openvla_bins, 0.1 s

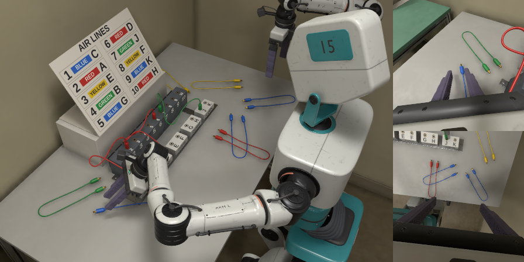R 296 -248 1446, -1 69 72, 50 -62 60, 128. L -292 233 1302, -65 63 42, -24 -70 68, 36. Base. Camera 1173, 1 -69 -72

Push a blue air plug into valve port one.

128 128 128 128 128 128 255 125 128 129 128 128 128 72 128 128 128
